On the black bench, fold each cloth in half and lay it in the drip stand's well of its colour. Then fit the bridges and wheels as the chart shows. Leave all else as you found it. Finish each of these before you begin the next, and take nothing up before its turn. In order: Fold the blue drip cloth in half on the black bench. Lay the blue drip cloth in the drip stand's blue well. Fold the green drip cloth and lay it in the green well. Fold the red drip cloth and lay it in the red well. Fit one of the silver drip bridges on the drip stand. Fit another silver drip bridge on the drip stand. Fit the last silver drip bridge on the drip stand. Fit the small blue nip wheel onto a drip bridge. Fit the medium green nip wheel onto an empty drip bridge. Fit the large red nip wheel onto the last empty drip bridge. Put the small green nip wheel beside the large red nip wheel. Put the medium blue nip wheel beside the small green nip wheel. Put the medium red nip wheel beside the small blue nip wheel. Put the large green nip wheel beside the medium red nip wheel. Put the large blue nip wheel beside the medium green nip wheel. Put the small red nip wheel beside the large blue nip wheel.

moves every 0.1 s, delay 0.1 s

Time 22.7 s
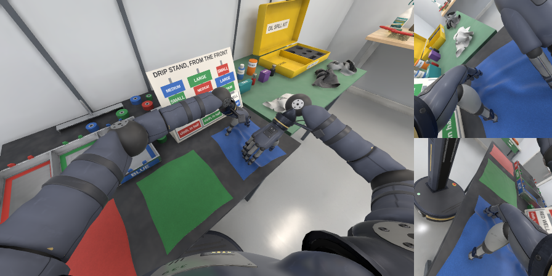C551 R554622329501600500413501450096t515488623i521606624m504606625r488607622l472604602e618587283 L536622365500600500413500450096t515513623i521394624m504394626r488393622l472397603e450571308 E492550

hold
hold
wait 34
R500501500 L500501500
R500502500 L500503500
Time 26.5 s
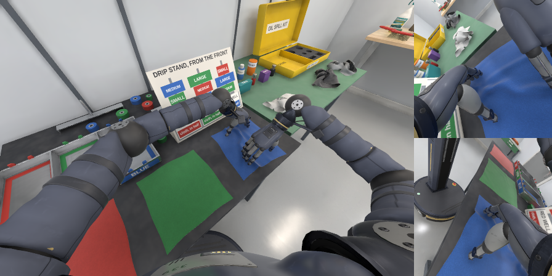C551 R554622330501600501413501450096t515488623i521606624m504606625r488607622l472604602e618587283 L536622365500600500414500450096t515513623i521394624m504394626r488393622l472397603e450571308 E492550

R499503499 L500504500
R499503499 L500504500
R500503500 L499503500
R500504500 L499504499
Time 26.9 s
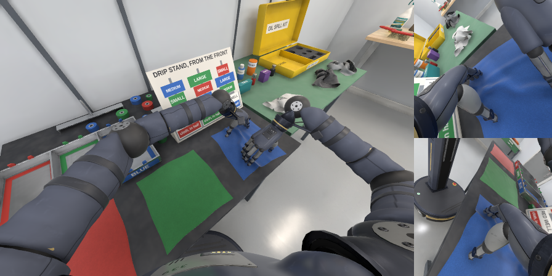C551 R554623329501600500413501450096t515488623i521606624m504606625r488607622l472604602e618588283 L536624366500600500413500450096t515513623i521394624m504394625r488393622l472397603e450572308 E492550

R500504500
R500505501 L500504500499500501500
Rm500501501
L500505500
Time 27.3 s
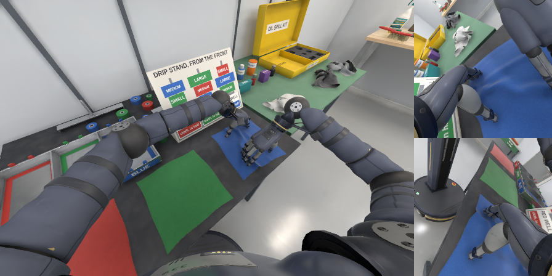C551 R553624330500600501413500450096t515488623i521606624m504606624r488607622l472604602e618588283 L536624366500600501414501450096t515513623i521394624m504394625r488393622l472397603e450572308 E492550

hold
hold
R501504500m499502501
hold
Lm501499501
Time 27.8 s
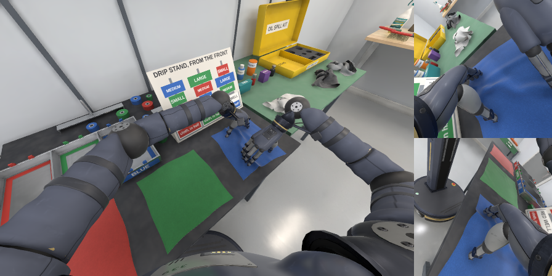C550 R554624330499600500413499450096t515488623i521606624m504606625r488607622l472604602e618588283 L536624366501600501414501450096t515513623i521394624m504394625r488393622l472397603e450572308 E492550

hold
R500504501
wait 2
Rm500502500
R500504500500500499500 L499505500499501501500
L499505500499501500500m501499500
Rm500503500
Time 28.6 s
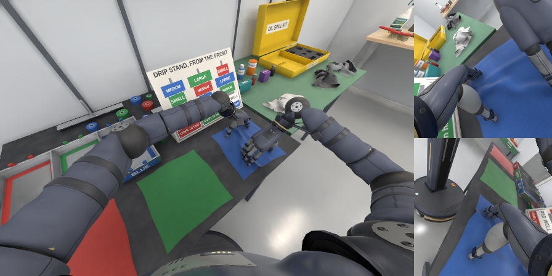C551 R554624330499600500413499450096t515488623i521606624m504606625r488607622l472604602e618588283 L536624366501600502413502450096t516512623i521394624m504394625r488393622l472397603e449573308 E492550

Lt499500500
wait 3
Rt500511501i500494501m500495500r500494500l500496502 Lt499489502i500505501m501506500r500506500l500505503
Rt500517501i500488501m500488500r500488500l500492505 Lt499483501i500512501m500512500r500512500l500510505
Ri500487501r500488500 L500505500i500513501m500513500r500512500l500510505
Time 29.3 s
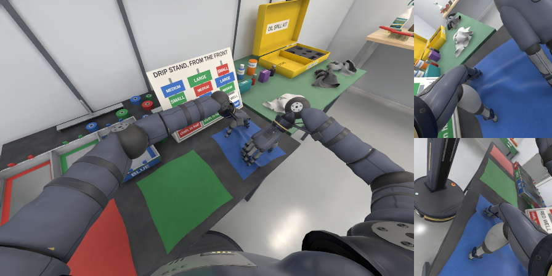C551 R553624330499600500413499450096t515492624i521602625m504606625r488604622l472602603e618588283 L536624366501600501413502450096t515510623i521397625m504394625r488396622l472400604e449573308 E492550

R501504501t500508500i500488500m500487500r500488500 Lt500495501i501512500m500514501r500512500l500504502
R501504501499500499500t500505500i500494500m500501500r500495500l501494503 L500506500t500502501i500505500m500512501r500505500l500504501
Rt500505501i500499501m500498501r500497500 Li500504500m500506500r500505500
R501505501t500519500i500493501m500495501r500499500 Lt501489501i500503501m500502501
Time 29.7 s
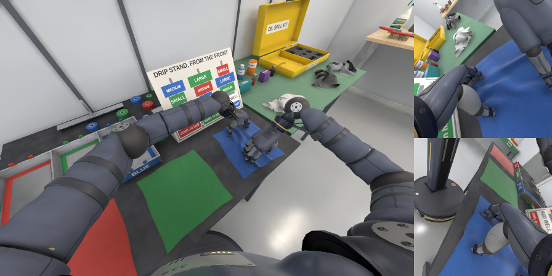C551 R553624330499600500413499450078t515502624i521591625m504600624r488591622l472594607e618588283 L536624366501600501413502450081t514504625i521410625m504405625r488409622l472408608e450573308 E492550

Rt501530498i500487501m500490501 Lt502474499i500510500m500503500
R500505501t502538494i500482499m500487500 Lt503461497i500516500m501507500
R501505501i500484499r500498500l500499501 Lt503462496i500516499m501509500
Rt501515496i500485498m500489499r500492500l500492501 L501507502t503465494i500515498m500510499r500504500l500504501
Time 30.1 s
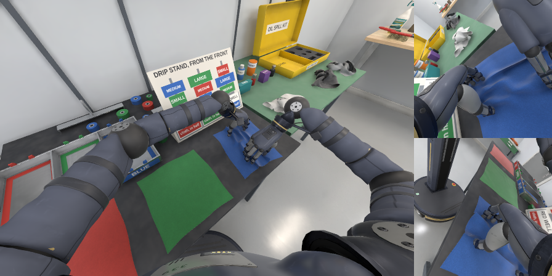C550 R553624330499600500413499450041t516532622i521584626m504592625r488590622l473592608e619588284 L536624366500600501413501450061t514491625i521420626m504410625r488411622l472410608e450572309 E492550

Rt500500501m500490500r500488500l500488501 Lt502474494i500511498m500511499r500511500l500511501
R504505503t499493503i500490499r500488500l500489500 L503506502t501486497i500508499m500512499r500516500l500516501
R503506502t499491503i500492499r500491500l499493498 Lt499503501i500504500r500515500l500514500
Rt499492502i500496500l499497499 L498505500t499508503m500507501r500511500l500510500
